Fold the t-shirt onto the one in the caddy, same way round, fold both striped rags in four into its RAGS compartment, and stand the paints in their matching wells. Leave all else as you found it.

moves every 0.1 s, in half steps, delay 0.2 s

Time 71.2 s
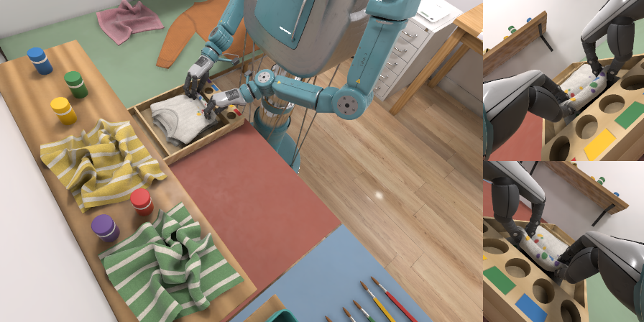C558 R482701442483590459439458433006t513534624i521553626m504557625e529642541 L498701421456590494581542540007t516465624i522446626m504442624e597643395

R502496500t500492500m500507500 Lt500508500i500490498m500493500
Rt500497500i500504500 L502498502i500496499m500496500
R504500502 L504500502
L504500502498500500500
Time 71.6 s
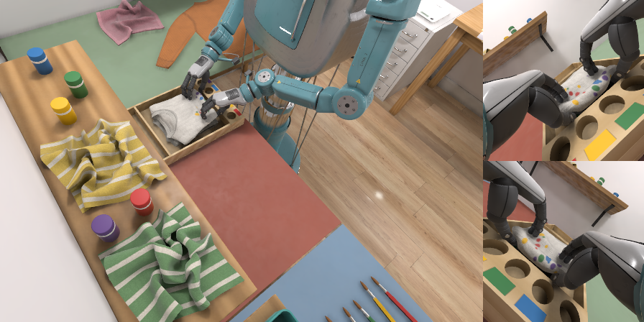C558 R482700442482590459439458433038t515521624i521574625m504574625e529642541 L498700421456590494581542540037t515478624i521426625m504427625e597643395

R502498502t500497501i500499500 L504500502t500504501
R504498502t500496501 Lt500505501
Rt500496501 L504500504
R504500502502498500500 L504498504t500505500
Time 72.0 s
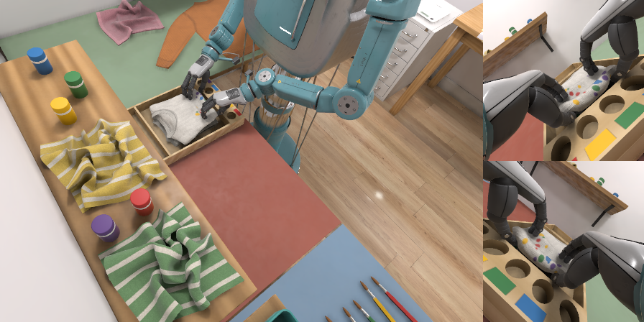C558 R483700442482590459439458433037t515522624i521574626m504574625e529642542 L498700421456590493581543540036t515478624i521426625m504426625e597643395

Rt501495500 Lt500506500
R502500502500500500500
Rt501494500 L502502502t500506501
hold
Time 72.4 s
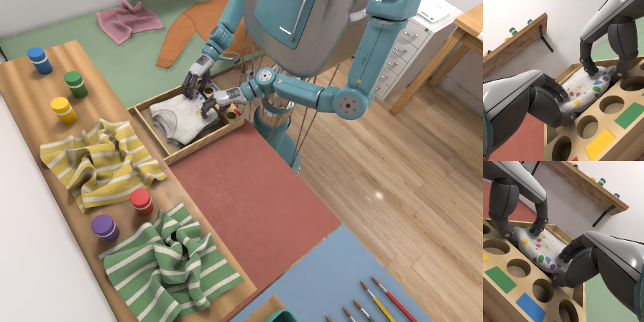C558 R483700443483590460440458432036t515522624i521573626m504574625e528641542 L499699421456590493581543540037t515478624i521426625m504426625e597643395

Rt500494500 Lt500506501
R504496502502500498500e484496508 L504496504502500496500
R504488504504500496500t500493500 L506490506504502494500t500506500
R502480504506502494500 L506484506506500490500
R504476504510500492500 L506478504508500488500
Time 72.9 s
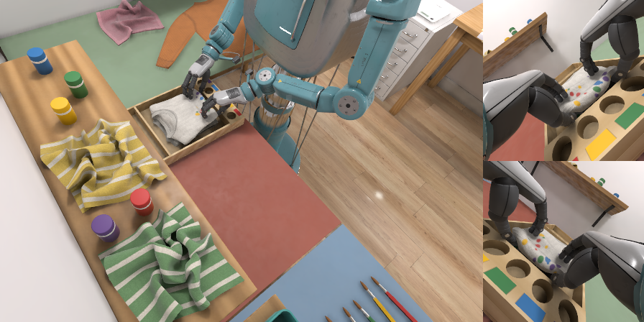C558 R483699443483590460440459432037t515521624i521573626m504574625e527641543 L499699421457590494582542540038t515479625i521426625m504426625e597643395

R504470504512500490500t500498501 L506472502508500486500
R500468502512500488500t500503500 L502468498508500486500t500499500e490492476
R496468500510500490500t500505500 L500466496508500486500t500496500
R494468500510500490500 L500468494506500488500
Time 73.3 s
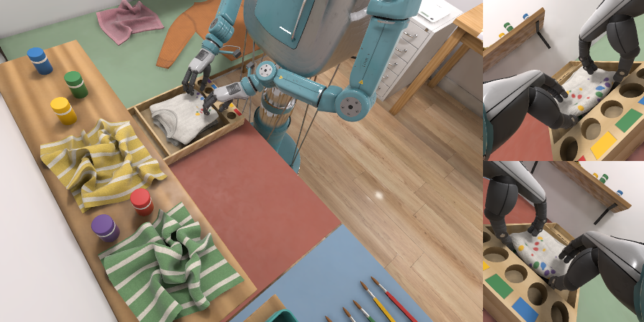C558 R484694444488593467437467430043t515515624i521573626m504574625e519639546 L501695422465594498585533542043t515484624i521426625m504426625e598642392

R490468502510500490500 L500470490506500488500t500497500
R488468502510500492500 L500470486506500488500
R484470500510500492500 L496468484506500488500
R482470500510500492500 L496470484506500488500
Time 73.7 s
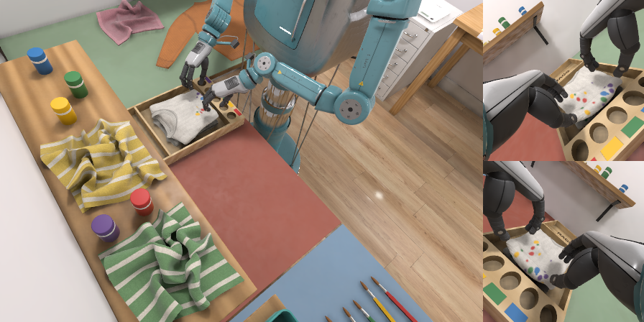C558 R483688445496596474435477428039t515520624i521573626m504574625e510638547 L501688421474597503588522543039t515481624i521426625m504426625e595640388

R480472500510500492500 L494472480506500490500
R480476500508500492500 L494476480504500490500
R482480500506500494500 L494480484504500492500
R486486500504500496500 L496486488
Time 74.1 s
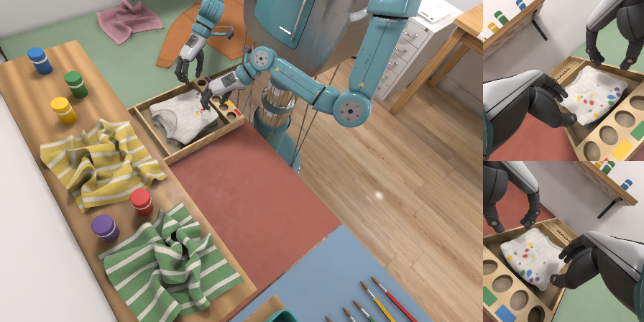C558 R480681445501598481434487426039t515520624i521573626m504574625e502636545 L501682418482598508589513544039t515480624i521426625m504426625e592638383

L498494492500500498500
L500498498500500498500
hold
R500500500
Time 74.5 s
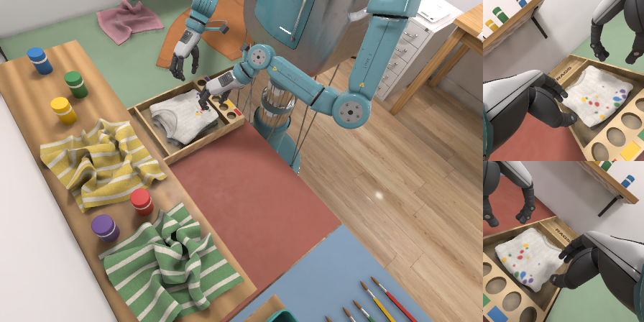C558 R477678445505599484433491426039t515520624i521573626m504574625e498635544 L500679415486599509590509544039t515480624i521426625m504426625e590637381

B500501500
B501506500
B503517501
B505529501
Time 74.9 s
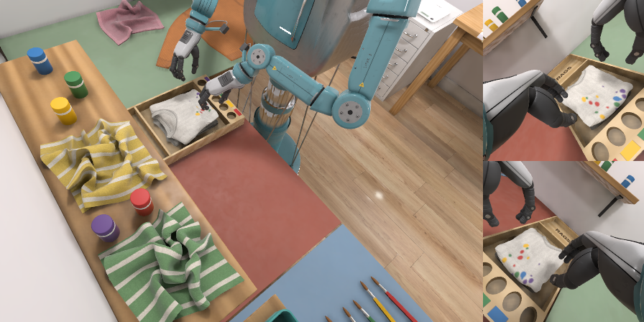C558 R477678445505599484433491426039t515520624i521573626m504574625e498635544 L500678415487599509590508544039t515480624i521426625m504426625e590637381

B506540501
B508549501
B509555501
B509559502
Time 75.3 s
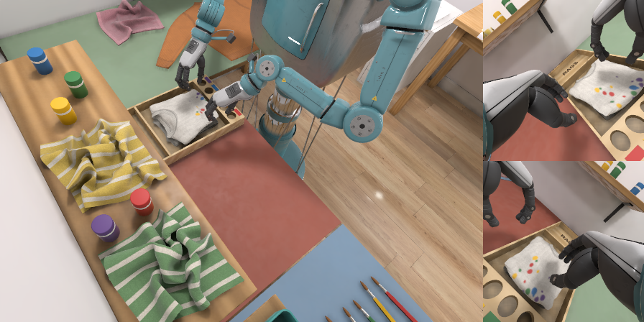C558 R484678432505599484433491426039t515520624i521573626m504574625e503635533 L507678402487599509589508544039t515480624i521426625m504426625e596637370

B509561502
B510561502
B509558501
B508553501
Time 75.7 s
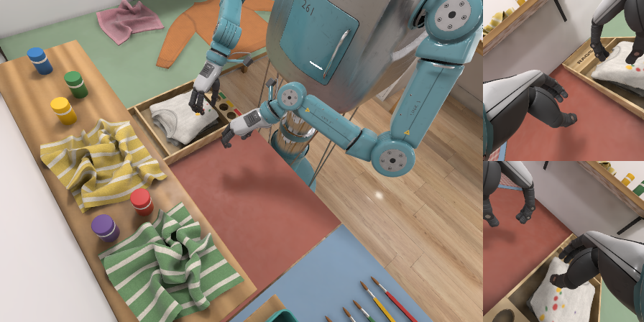C558 R497678407505599484434491426039t515520624i521573626m504574625e515635509 L520678377487599509589508544039t515480624i521426625m504426625e609637347

B507545501
B506535501
B504525501
B502514501
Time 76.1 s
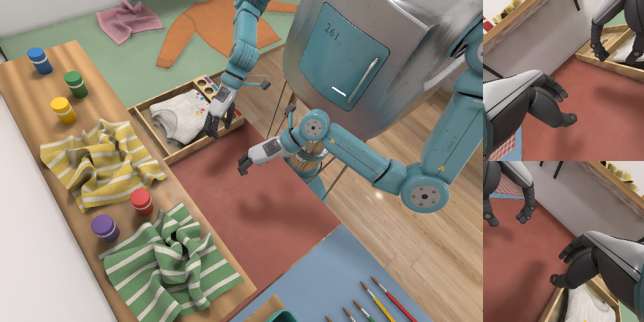C558 R508678386505599484434491425039t515520624i521573626m504574625e526635487 L531678356486599509589508545039t515480624i521426625m504426625e620637326

hold
hold
hold
hold
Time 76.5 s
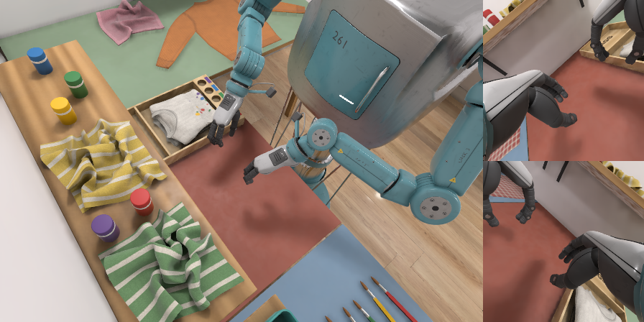C558 R510678381505599484434491425039t515520624i521573626m504574625e529635481 L533678352486599509589508545039t515480624i521426625m504426625e624637319

hold
hold
hold
R496490500t500502500i500497500m500498500 L496490500t500498500i500501500m500502500
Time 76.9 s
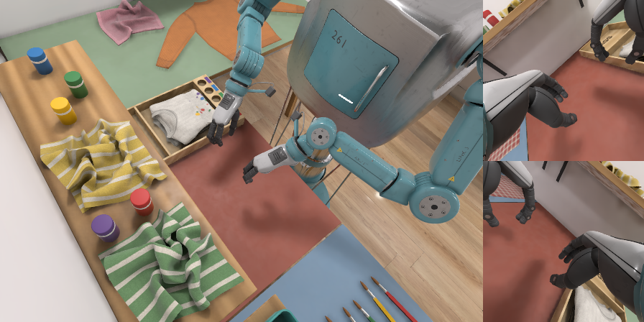C558 R510678382505599484434491425039t515520624i521573626m504574625e529635481 L533678352486599509589508545039t515480624i521426625m504426625e624637319

R492480498500502500500i500498500m500499500 L490480498500502498500i500500501m500501500
R484468496502504498500t501511498i500492498m500496499 L484468496t501489498i500506499m500503499
R478460496502504498500t500503500i500498500m500497500 L480460494500502498500t500498500i500503500m500502500
R476452494502504498500t500508499i500494499m500497500 L476454494500502496500t500492499i500505499m500503500
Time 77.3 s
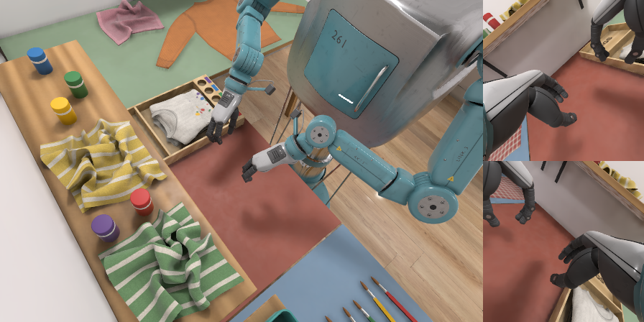C558 R509676382505599484434491426035t515522624i521571625m504573625e529635481 L532676352487599509589507544037t515478624i521426625m504428625e623637319

R474450493504506498500t499498501i500502501m500499501 L472448493500502496500t499503501i500500501m500501501
R474446493504506498500 L470446493500504496500
R472446493502506498500 L472446493
R472448491502506496500t500498500 L472446491500502498500t500502500e456478487
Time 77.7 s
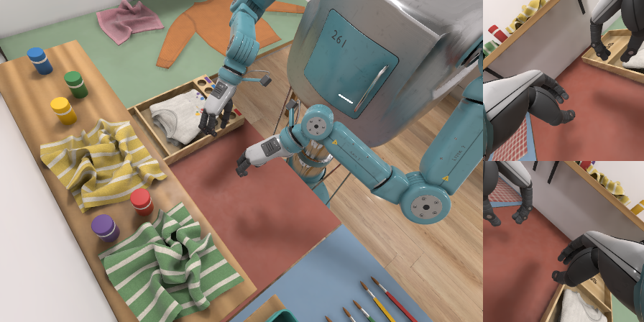C558 R503665380506599486431494428026t515527624i521567625m504570625e524634477 L527665350490599509590505543028t515473624i521431625m504430625e616635318

R472448491502506496500 L472446491500504496500
R472448489502506498500 L470446489
R472448489502506498500 L470448489500502496500
R474448489504506498500 L470448489500502496500
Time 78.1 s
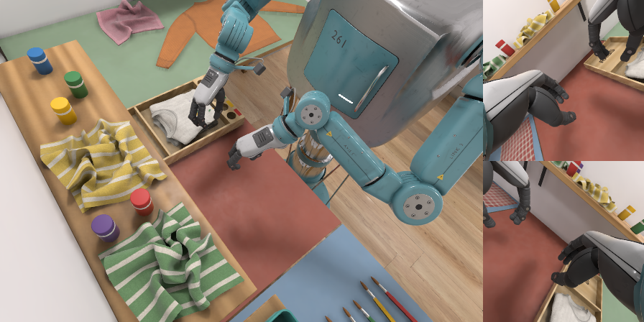C558 R497654378508599487427496431030t515525624i521569625m504570626e517632471 L520654348492599509591503540031t515476624i521430626m504430625e606630315

R472448489504504498500 L470448487500504496500
R470448487502506498500 L470448487500504498500
R472448487502506498500 L472448489500504498500
R472444487502506500500 L472446489498504498500e462458487
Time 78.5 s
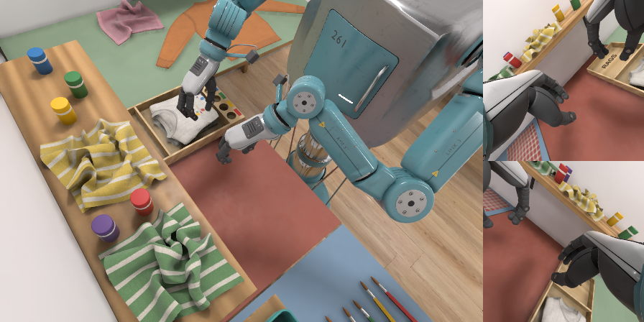C558 R491643376508599489425499434030t515524624i521569625m504570626e511630463 L514643346495599510592501538032t515476624i521430626m504430625e597625314

R472442487500506500500 L472442487498506500500e461444473
R472440485500508500500 L472438485498508500500e464444477
R472438485500508500500 L472438485498508500500e466442479
R472438485500506500500 L470440485498506500500e470438479
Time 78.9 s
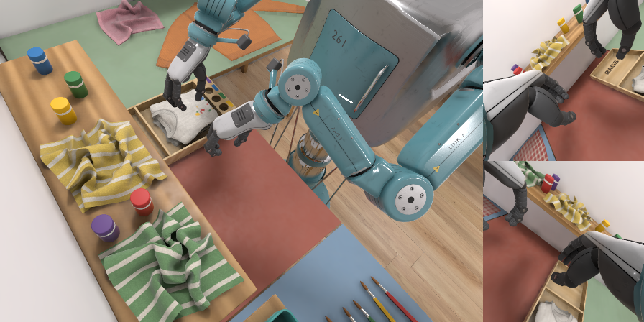C558 R485631373509599489422500438030t515524624i521569625m504570626e504625455 L508631343496600508594500535032t515476624i521430626m504430625e588616311

R472444485500506500500 L470444483498506500500e474436479
R470452481500508500500 L470452483500508498500e478438482
R468462479500508500500 L468460481500506500500e482452490
R464474477 L464472477498504500500
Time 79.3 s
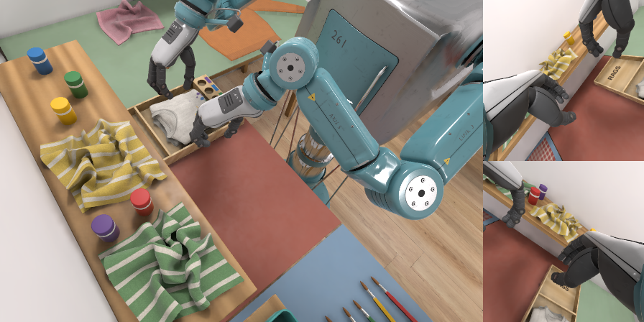C558 R479618370508599489419500442030t515524624i521569625m504570626e499618446 L502618340497600507595500530032t515476624i521430626m504430625e582603307

R461484475500504502500 L459484475498504500500
R455490469 L455492471
R451494463 L451494467
R449496461 L449496461
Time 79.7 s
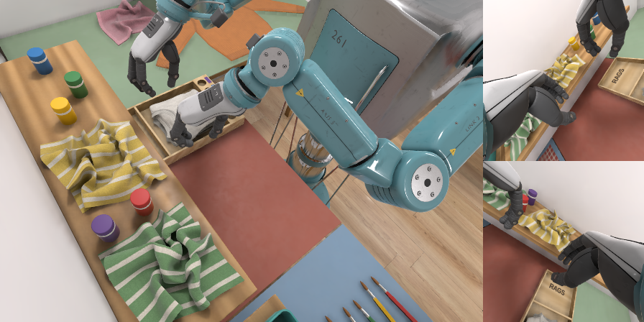C558 R471613364508599489416500445030t515524624i521569625m504570626e495613439 L494613335498600506596500526032t515476624i521430626m504430625e578595306

R449498461 L449498461
R453500463 L451500463
R455504467 L453504467
R461514471 L459514471
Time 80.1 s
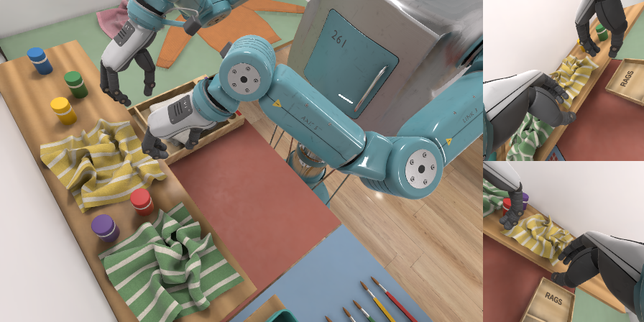C558 R460612356508599489416500445030t515524624i521569625m504570626e494607432 L483612327499600507596500526032t515476624i521430626m504430625e573590309

R470524477 L465524475
R478524482 L476524480
R484520488 L484520486
R492512494 L492512492
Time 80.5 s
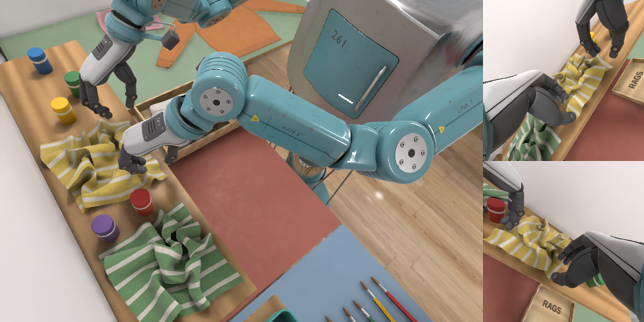C558 R453616350508599489416500445030t515524624i521569625m504570626e494604428 L474616321499600507596500526032t515476624i521430626m504430625e569587314

hold
hold
hold
R500502500 L498502500
R498506500 L498506500
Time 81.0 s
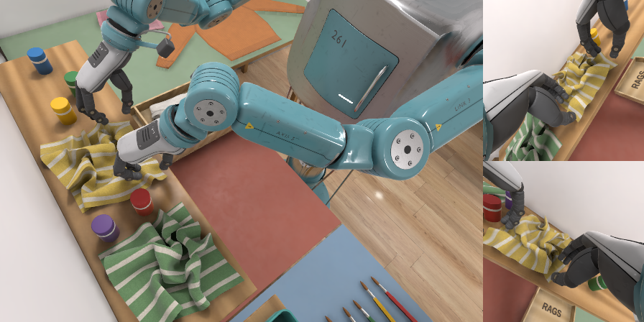C558 R451618349507599489416500445030t515524624i521569625m504570626e494604427 L473618319498600506596500526032t515476624i521430626m504430625e568587316

R498508500 L498508500
R498510500 L498510498
R498512498 L498512498
R498514498 L498514500
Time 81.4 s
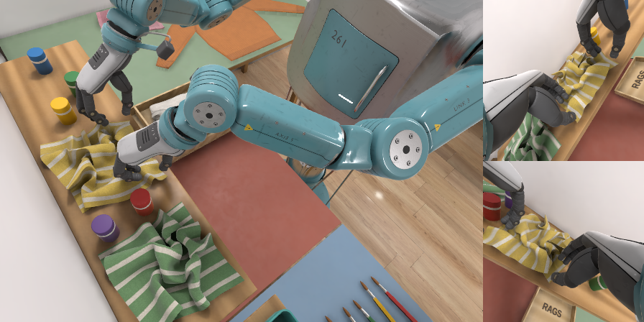C558 R451619349507599488416500445030t515524624i521569625m504570626e494605427 L473619319498600506596500526032t515476624i521430626m504430625e568587316

R498514498 L496514500
R498512500 L496514500
R498510500 L498510500
R498508500 L500508498
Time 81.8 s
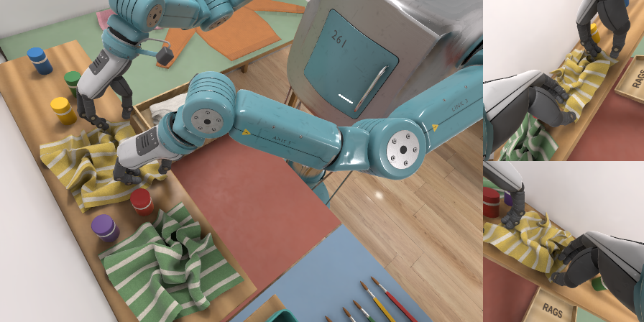C558 R450622349507599489416500445030t515524624i521569625m504570626e495606427 L472622319498600506596500526032t515476624i521430626m504430625e567588316

hold
hold
hold
hold
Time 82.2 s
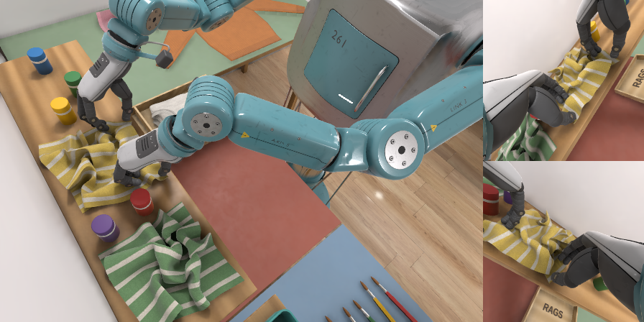C558 R450623349507599489416500445030t515524624i521569625m504570626e495606427 L472623319498600506596500526032t515476624i521430626m504430625e567589317

R500502500 L500502500
R500504500 L500504500
R500506500 L500506500
R500506500 L500506500
R500506500 L500506500
R500506500 L500506500
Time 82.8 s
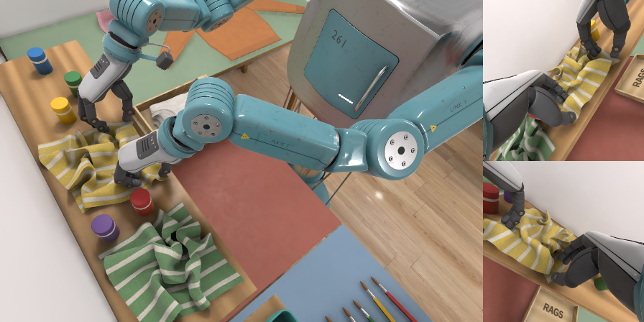C558 R450624349507599489416500445030t515524624i521569625m504570626e495607428 L472624319498600506596500526032t515476624i521430626m504430625e567589317

R500506500 L500506500
R500506500 L500506500
R500506500500500498500 L500506500
R500508500 Lm500499500
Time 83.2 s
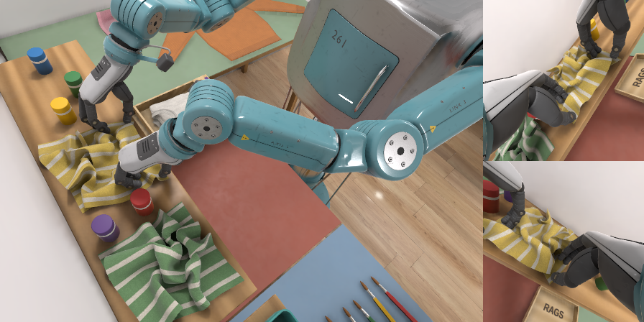C558 R450625349507599488416499445030t515524624i521569625m504569625e495607428 L472625319498600506596501526031t515476624i521430626m504430625e568590317

L500506500
hold
L500506500
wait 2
Rt500505500i500495500m500496500 Lt500495500i500506500m500504501
hold
Ri500494500m500496500 L500508500i500506500
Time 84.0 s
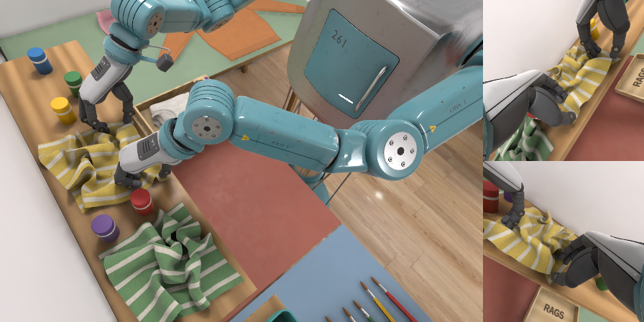C558 R450625348507599488416499445030t515524624i521569625m504569625e495607428 L472625319498600506596501526031t515476624i521430626m504430625e568590317

Rt500504500i500494500m500496501 L500508500t500496500i500506500m500505500
Rt500504500i500494500 Lt500496500i500506500
Ri500494500m500497501 Lt500496500i500507499m500504500
R500508500t500504500i500494499m500496500 Lt500496500i500507500m500504501
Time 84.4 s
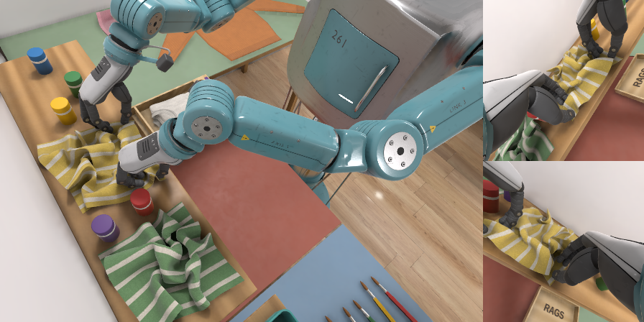C558 R450625349507599488416499445018t515530624i521562626m504563625e495607428 L472625319497600506596501526019t515471624i521438626m504436625e568590317

Rt500504500i500494499m500496500 Lt500495500i500506500m500504501
Rt500504500i500495500m500496501 Lt500495500i500506500m500504501
Rt500504500i500496500m500497501 Lt500495500i500507499m500504500
Rt500504500i500496500m500497501 Lt500495500i500506499m500504501
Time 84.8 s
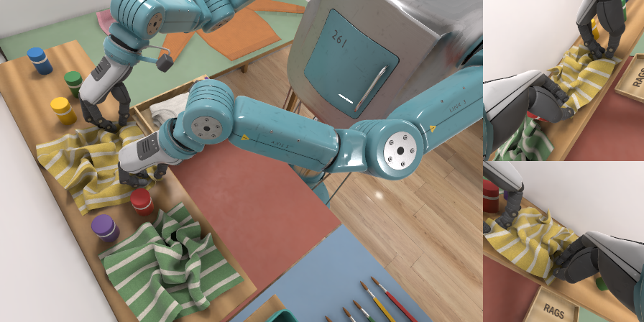C558 R450625349507599488416500445007t515534624i521554625m505558624e495607428 L472625319498600506596501526008t515467625i521446626m504441625e567590317

Rt500505500i500495499m500496501 Lt500494500i500506499m500504501
Rt499505500 Lt500493499m500504500
Rt499505500i500496499m499496500 Lt500498499m500505500
Rt499507500m499495500 Li500501500m500505500
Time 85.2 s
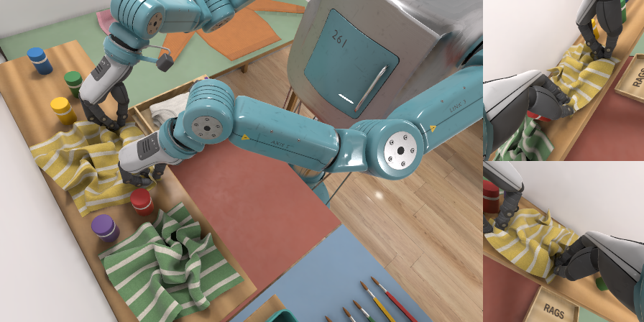C558 R450625348507599488416500445000t516538625i521550625m505554625e495607428 L472625319498600506596501526001t515464625i521450626m504447625e567590317

Rt499508499m500495500 Lm500505500
Rt500508499m500496501 L500506500t501491498i499504499m500500499
Rt501514495i499492497m501498499 Lt502480493i498511495m500503497
Rt502525490i497483493m501494497 L500508500t503471488i498518492m500506496
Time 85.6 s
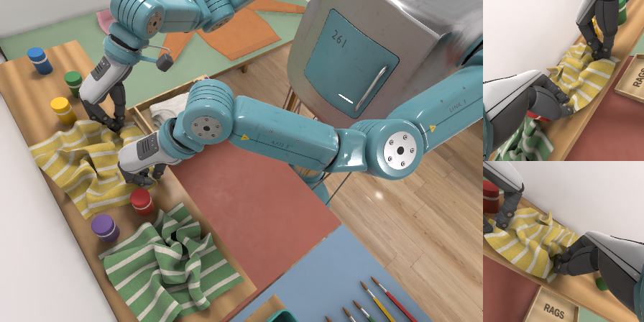C558 R450625348507599488416500445000t515541626i522550626m504548625e495607428 L472625319498600506596501526000t515465625i522449626m504452625e567590317

Rt504534484i496478489m501492495 Lt504469486i498520490m501508496
R500508500t504531485 Lm501507496
hold
hold
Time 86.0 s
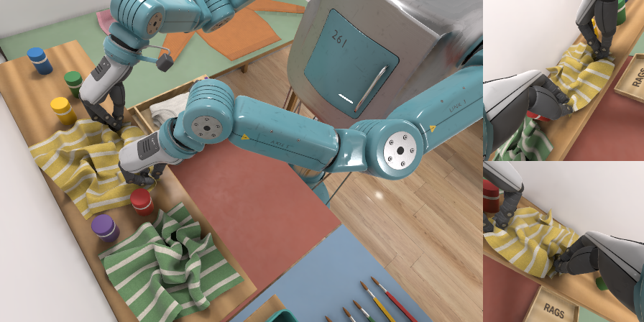C558 R450625349508599488416500445000t515544625i523548625m506547624e495607428 L472625319498600506596500526000t514462624i521449626m505452624e567590317

hold
R500508500 L498508498
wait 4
L500506498
hold
hold
L498508498
hold
hold
Rt503530486
R500510498
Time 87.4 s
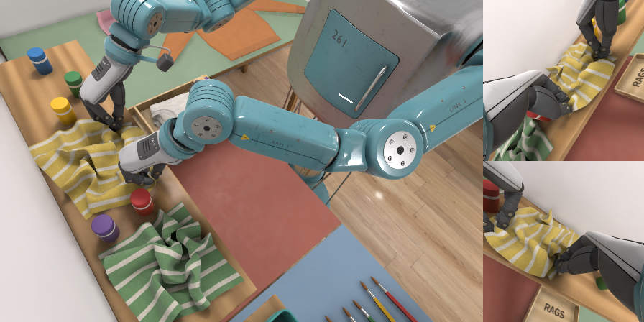C558 R450625349508599488416500445000t516545625i523550626m507546624e495607428 L472625319498600506596500526000t515461624i522449626m505451624e567590317

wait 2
R500506500 L500504498
R500504500 L500502498
R500498500 L500496498
R502492500 L500490500
R502486500 L500486500502502500500
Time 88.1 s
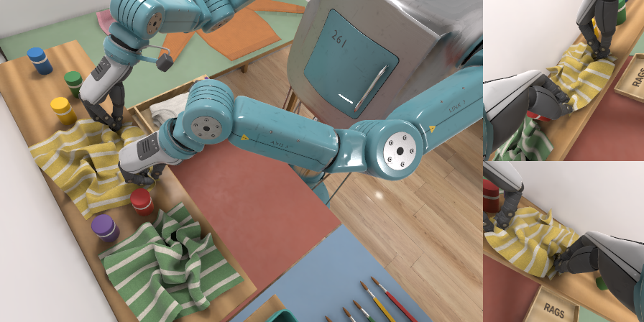C558 R450625349508599488416500445000t516545625i523550626m507546624e495607428 L472625319498600506596500526000t515461624i522449626m505451624e568590317

R502484500 L500484502
R502484500 L502484500
R502484500 L502484500
R500484500 L500486500
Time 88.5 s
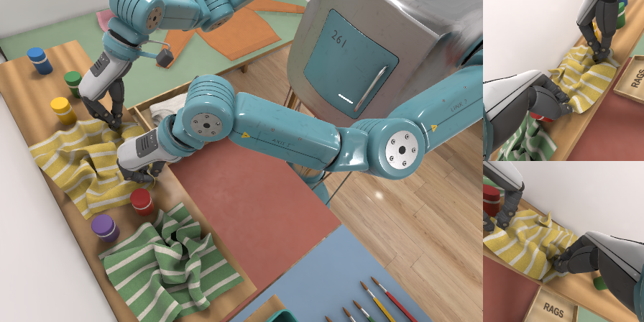C558 R451622349508599488416500445000t516545625i523550626m507546624e495606427 L472622319498600507597500526000t515461624i522449626m505451624e567589317

R500486500 L500486502
R502490500 L500490502
R502492500t499498500i498500500m497505502 L500492500
Rt499497499i498501500
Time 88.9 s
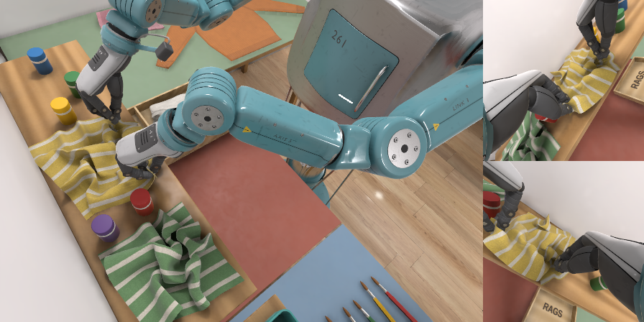C558 R451619349508599488416500445000t516545625i523550626m507546624e494605427 L472619319498600507597500526000t515461624i522449626m505451624e567587317

Ri499501500m497505502
hold
Rt500502499i501500500
Ri500501500
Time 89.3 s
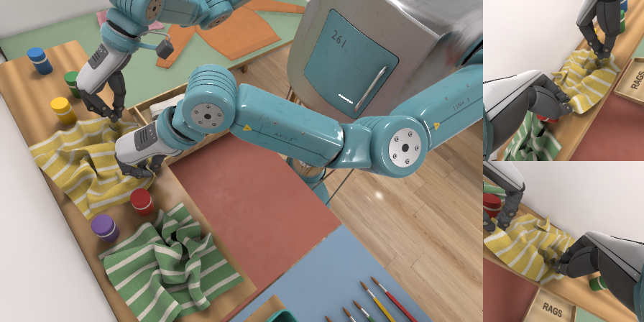C558 R451619349508599488416500445000t514541625i521550625m504550625e494604427 L472618319498600507597500526000t515461624i522449626m505451624e567587316

Ri500501500
Rm500500499
hold
Rm501499500
Rt501504499m501499500
hold
Rt501503499
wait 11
Ri501503501
hold
hold
Rt501503499
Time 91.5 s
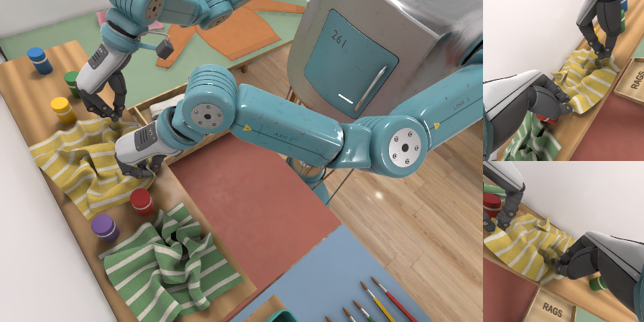C558 R451619349508599488416500445000t513540624i522549625m504550625e494604427 L472618319498600507597500526000t515461624i522449626m505451624e567587316

Ri500501500
Rt501503499
hold
hold
Rt501504499
hold
hold
hold
Rt501503499
hold
hold
hold
hold
hold
hold
hold
hold
hold
hold
hold
hold
hold
hold
hold
hold
hold
hold
hold
hold
hold
hold
Ri501503500
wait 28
R500500500502502500500t501501499i501506502m500501500
R498500500502504502500t500490500i502514502m500511501
R498500500502508502500t500478500i501524502m500521501
R500500500502510502500t500473500i501526500m500525501
